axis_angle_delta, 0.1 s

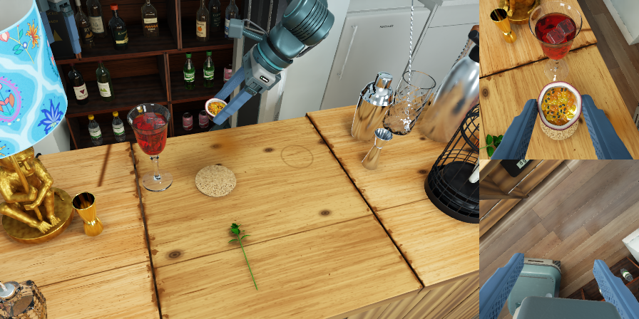R 795 -169 1185, 0 0 -100, 0 -100 0, 80. L 861 325 1228, 25 -52 -82, -86 -50 6, 49. Camera 1382 600 1688, -64 -27 -72, -46 89 7

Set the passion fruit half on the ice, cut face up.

right position: 0.0 0.0 0.0; rotation: 0.40 -0.91 -0.08 0.1
left position: -0.1 -0.1 0.1; gripper: 4.8
